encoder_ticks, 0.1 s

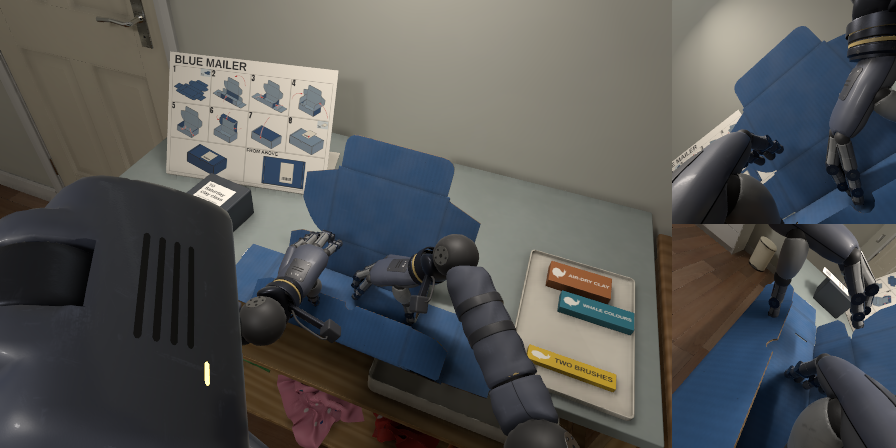R joints 49 22 -47 82 74 -75 -45, 555 -45 815, 2 2 -100, 11 99 3, 96, tips 16 -12 123, 21 105 124, 3 109 125, -13 106 122, -28 102 104. L joints 32 29 -62 122 -26 -80 68, 535 70 884, 60 0 -80, -80 0 -60, 96, tips 15 13 122, 21 -106 124, 4 -106 125, -13 -107 122, -28 -105 102. Torso joints 642. Base. Camera -27 -184 1601, 67 28 -69, 40 -92 1
2600,2302,1510,2979,2889,1196,1534,96,16,-12,123,21,105,124,3,109,125,-13,106,122,-28,102,104,2414,2375,1339,3440,1756,1140,2824,96,15,13,122,21,-106,124,4,-106,125,-13,-107,122,-28,-105,102,642,0,0,2048

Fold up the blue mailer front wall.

2598,2295,1504,2953,2893,1194,1517,89,15,-8,124,21,105,124,7,100,127,-13,107,122,-28,104,102,2419,2369,1348,3391,1787,1173,2828,90,16,3,125,21,-107,124,4,-106,125,-13,-106,122,-29,-105,102,641,0,0,2048
